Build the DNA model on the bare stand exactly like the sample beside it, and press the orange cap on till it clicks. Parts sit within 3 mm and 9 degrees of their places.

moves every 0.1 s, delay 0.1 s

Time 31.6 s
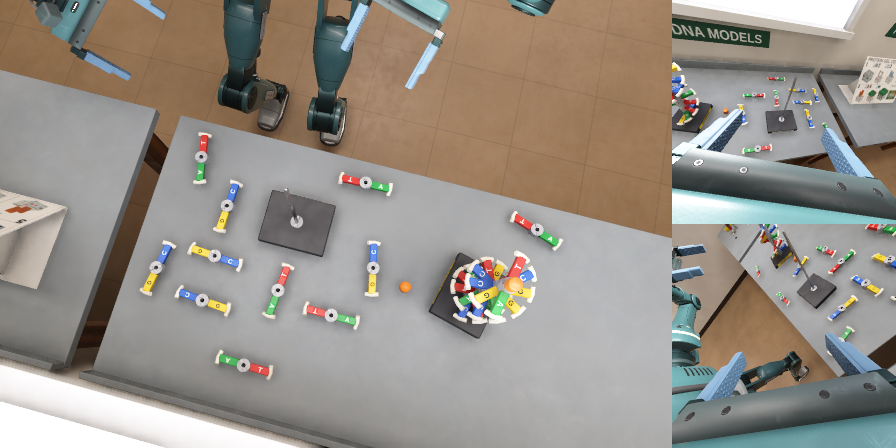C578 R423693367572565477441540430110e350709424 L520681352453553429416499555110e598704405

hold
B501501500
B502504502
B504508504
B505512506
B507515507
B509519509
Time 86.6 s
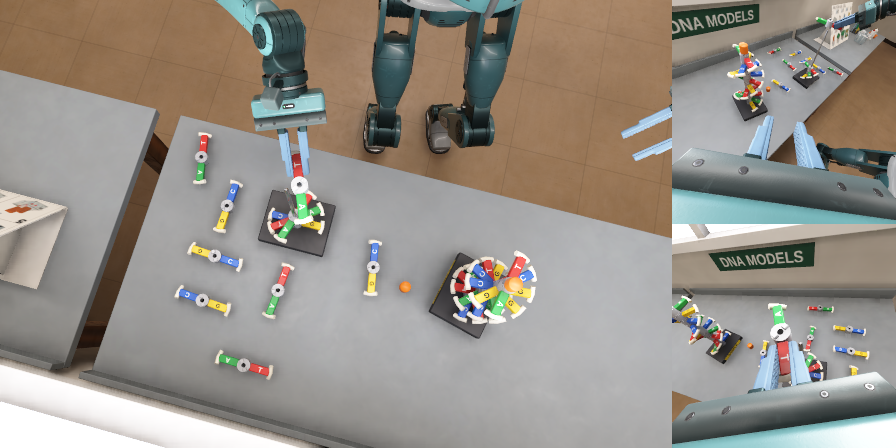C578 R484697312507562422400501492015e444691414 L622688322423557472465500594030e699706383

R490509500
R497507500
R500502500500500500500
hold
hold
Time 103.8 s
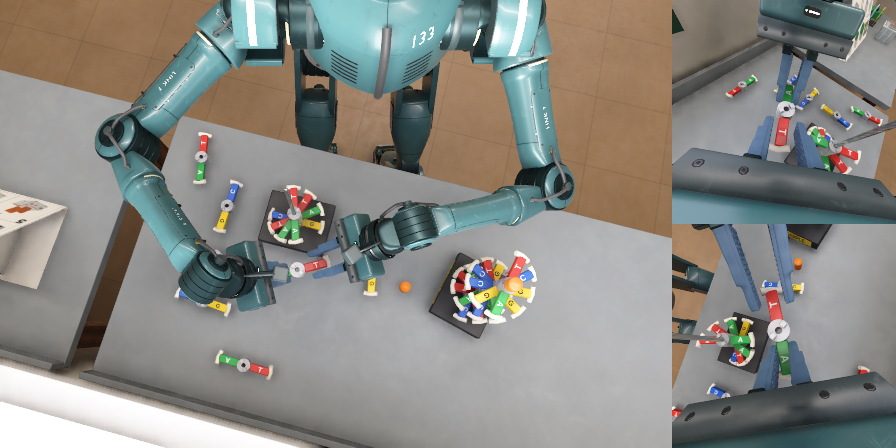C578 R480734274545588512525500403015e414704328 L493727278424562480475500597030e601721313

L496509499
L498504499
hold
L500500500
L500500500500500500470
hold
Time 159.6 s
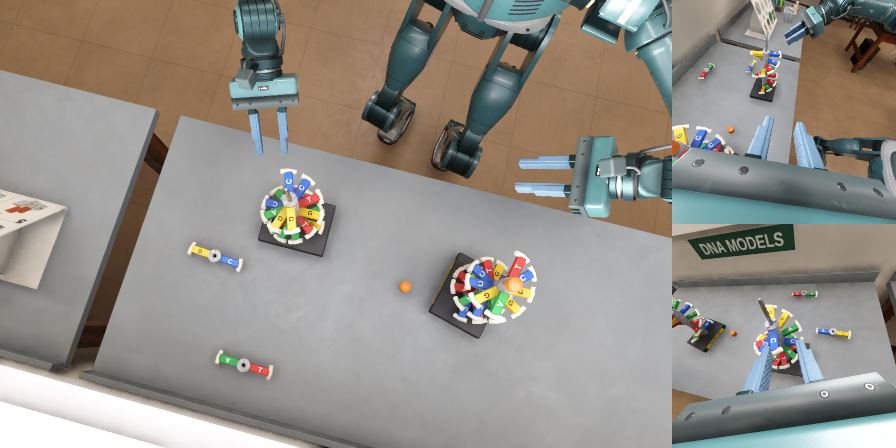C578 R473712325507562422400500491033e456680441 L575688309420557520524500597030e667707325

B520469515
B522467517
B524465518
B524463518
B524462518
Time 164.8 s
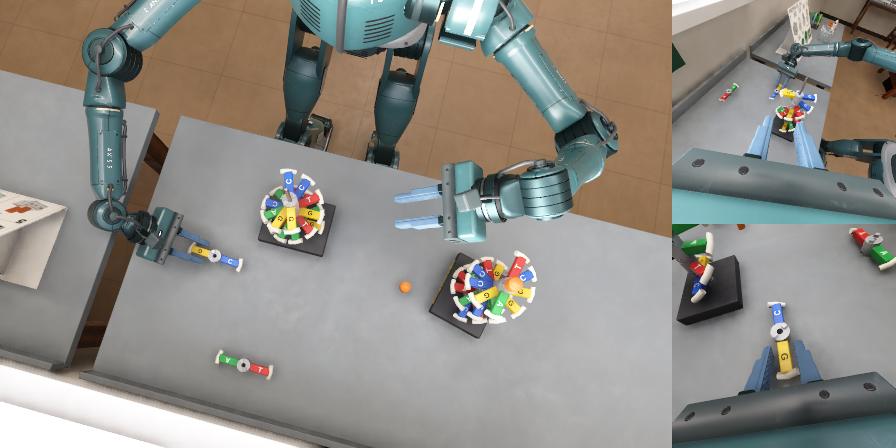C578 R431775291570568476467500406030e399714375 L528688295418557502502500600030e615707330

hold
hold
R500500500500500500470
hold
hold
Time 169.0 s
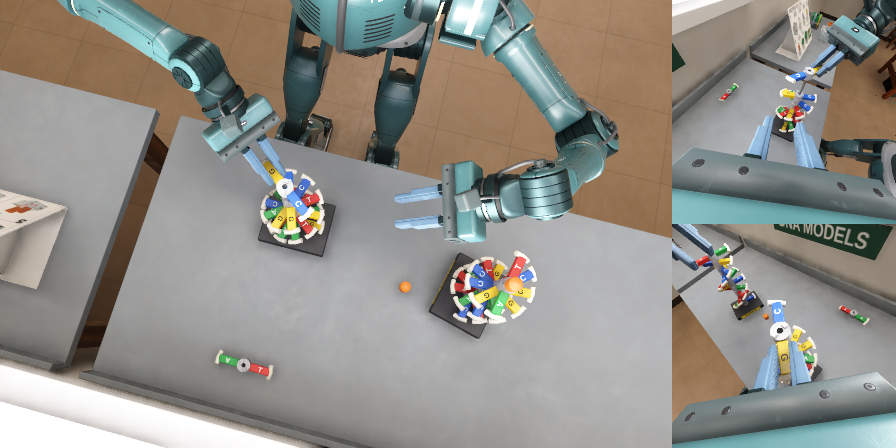C578 R479702311547568443422501437015e393666388 L528688295418557502502500600030e615707330

R500506500
R500505500
R500503500
hold
hold
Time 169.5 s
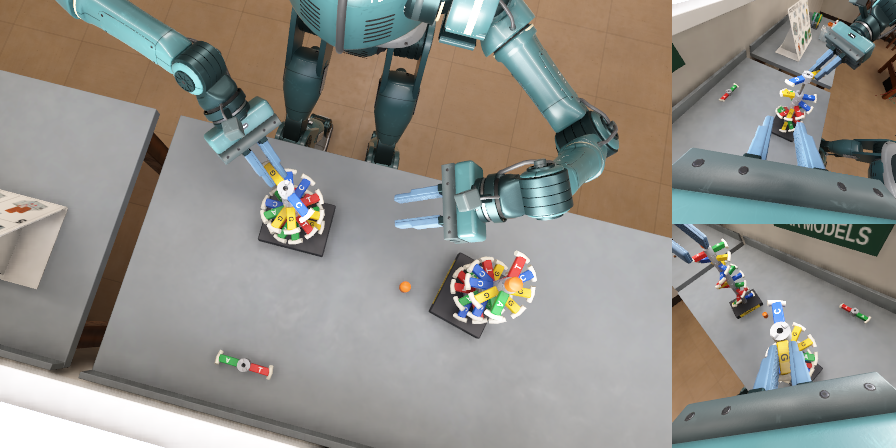C578 R479705311547568443422501437015e393667388 L528688295418557502502500600030e615707330

hold
R500510500
R500520500e498505499
R500526500e499506498
R500524500
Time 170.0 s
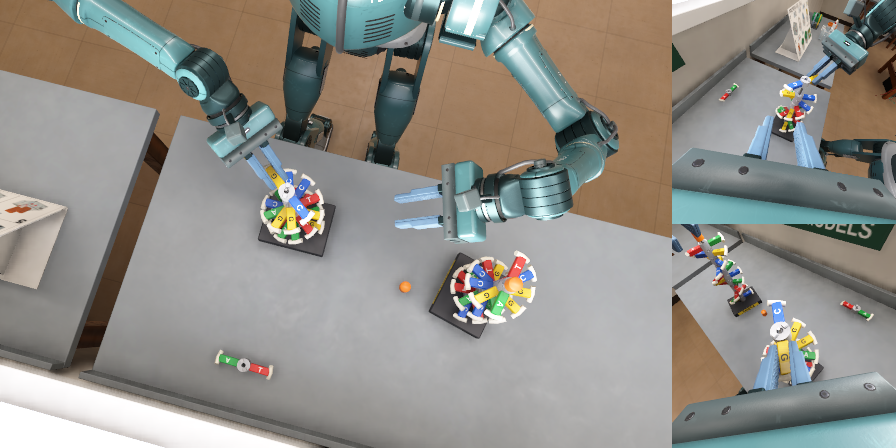C578 R479712311547568443422501437015e393669387 L528688295418557502502500600030e615707330

R500518500
R499512500
R500508500
R500506500
R500504500
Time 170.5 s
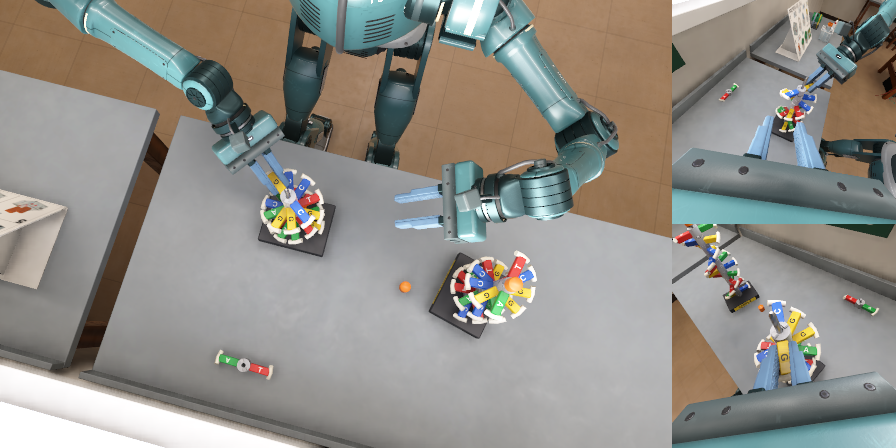C578 R479719312547568443422501437015e393671386 L528688295418557502502500600030e615707330

R500503500
hold
hold
R500500500500500500500
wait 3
R500500499500500500518
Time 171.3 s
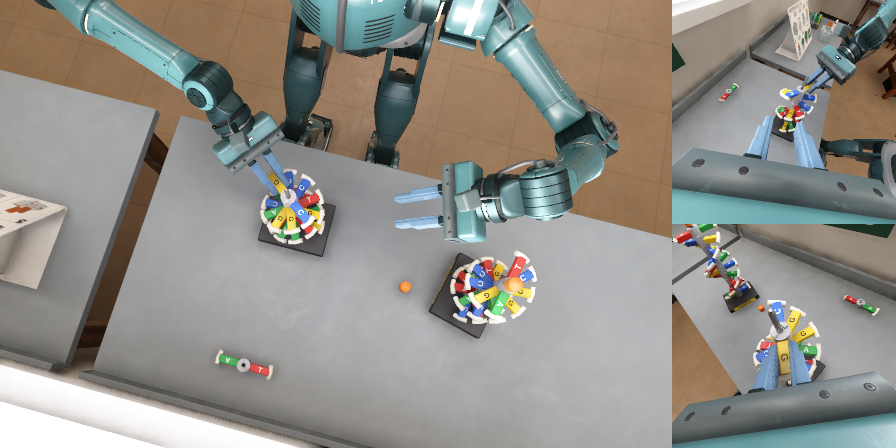C578 R479719312547567442422500437015e392672386 L528688295418557502502500600030e615707330

hold
R500500500
hold
R499499501
R493492508
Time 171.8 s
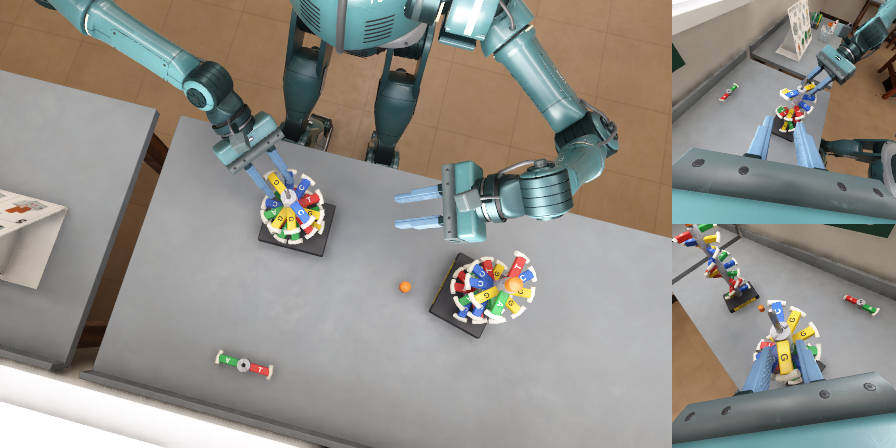C578 R478719312547567442422500437033e392672386 L528688295418557502502500600030e615707330

R485483518
R480473525
R478466526501500500500
R484462520
R491460512e498491517
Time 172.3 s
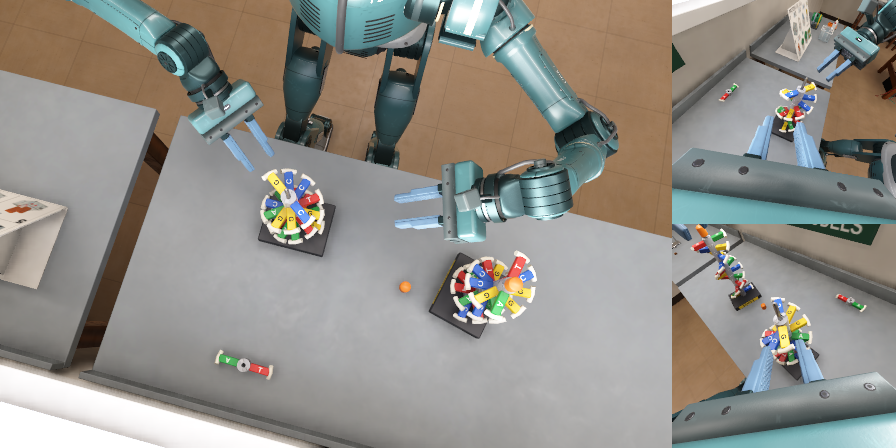C578 R470706322547567442422501437033e387672399 L528688295418557502502500600030e615707330

R496465505e502488508
R498473502
R499485501
hold
hold
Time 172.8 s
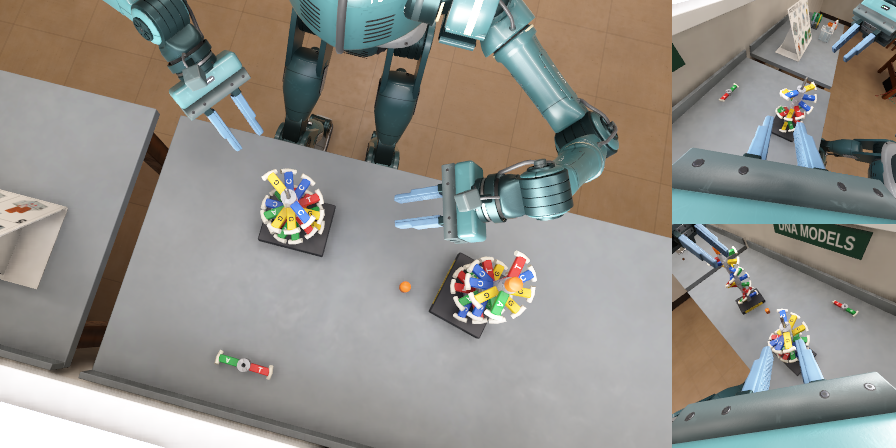C578 R468692324547567443422501437033e387668405 L528688295418557502502500600030e615707330

hold
B500500502
B501498511
B503494525
R500500500 B505491539
B507488552
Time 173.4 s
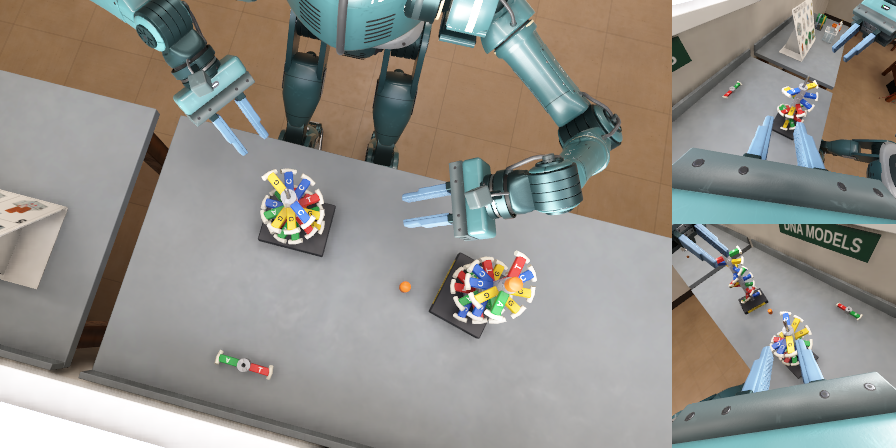C578 R471692322550567445425501433033e386668400 L532688295418557498497500600030e617707333

B509487562
B510485569
B510485572
B510484574
B509485571
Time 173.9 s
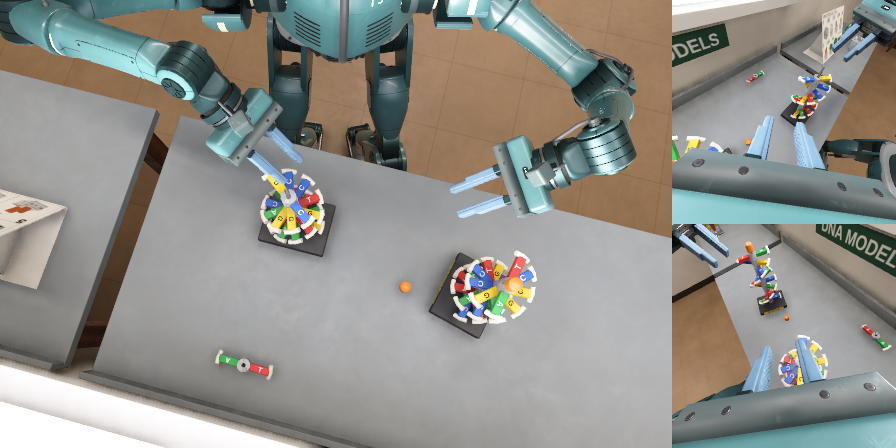C578 R487692310562567459444501417033e386668367 L553688299421557478473500596030e626707356

B509486566
B508488557
B506490546
B504493533
B502496518
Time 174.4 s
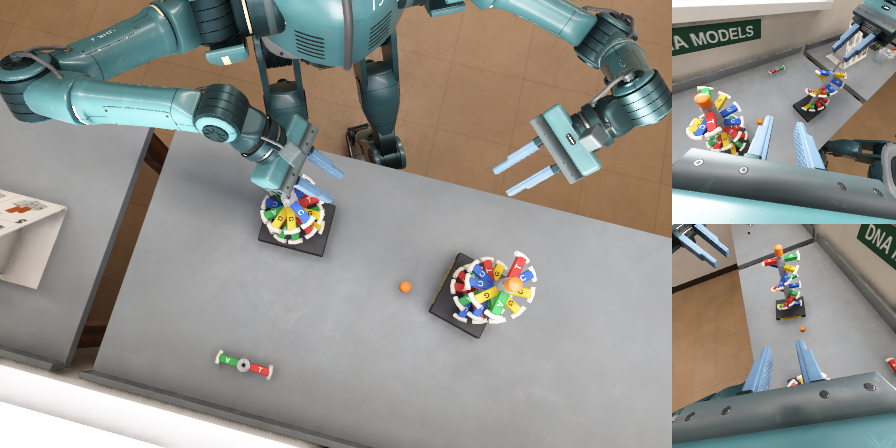C578 R504692304569567474464501407033e394668333 L571688308428557461452500588030e629707382

hold
hold
hold
hold
R490496488499500500500
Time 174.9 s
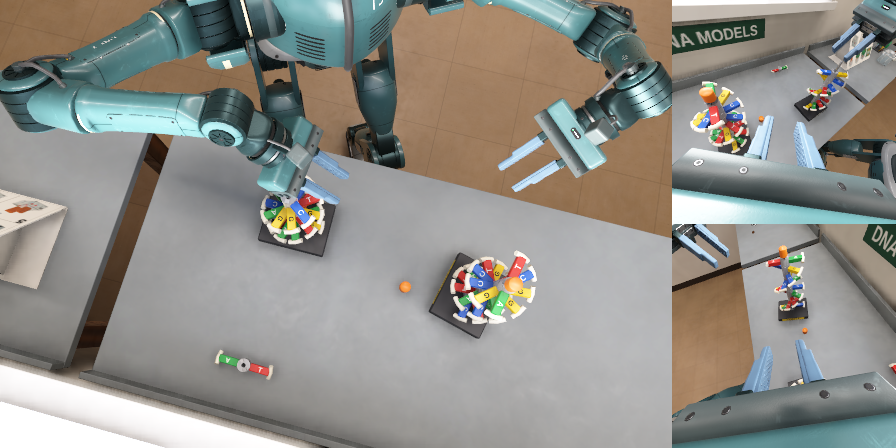C578 R505692304569567474465501406033e395668332 L572688308428557460451500587030e629707383

R479493476498499501500
R472504469498499501500
R472519467498499501500
R472528466497499501500
R473531467497499501500
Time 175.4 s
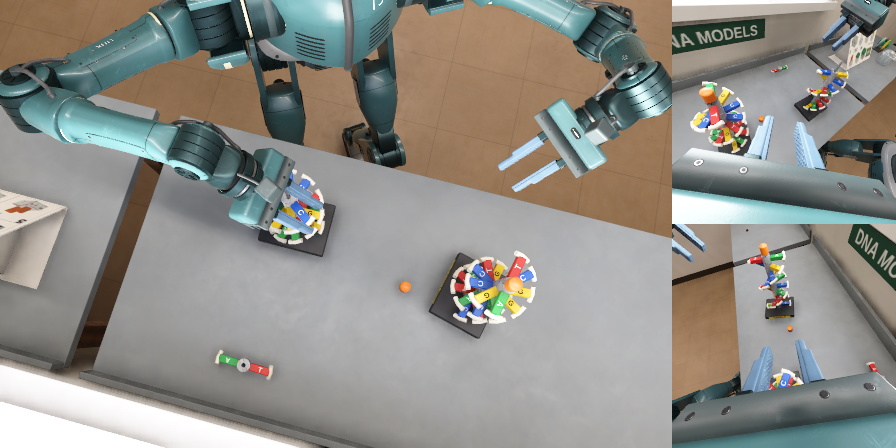C578 R493696290569567473466497406033e390674334 L572688308428557460451500587030e629707383

R473532468497500501500
R474533469497500501500
R474533469497499501500
R474534469497499501500e497508503
R475534469497499501500
